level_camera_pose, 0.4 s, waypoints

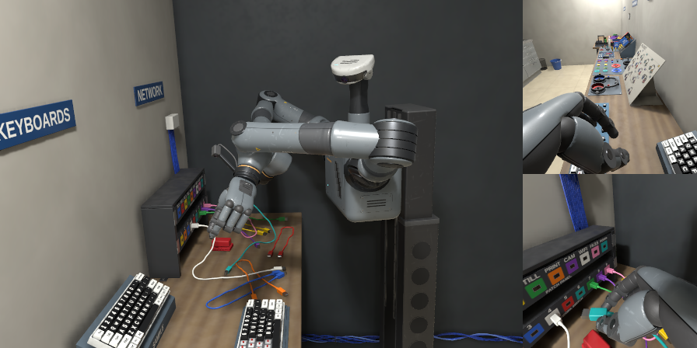R -118 479 1561, -62 76 -17, -23 3 97, 0, tips 22 40 123, 25 65 126, 6 44 75, -13 40 67. L -123 383 993, -53 84 -12, -21 0 98, 9, tips 25 -28 124, 25 -64 125, 6 -43 75, -13 -40 67. Base. Camera 674, -1 25 97, 100 5 0
R470620640438576483477503597000t500500500i500500500m500500500r500500500 L469596498447584488479500598009t500500500i500500500m500500500r500500500 B500500500

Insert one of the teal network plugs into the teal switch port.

R461638654429570503508503600000t502518493i499484495 Li500499499
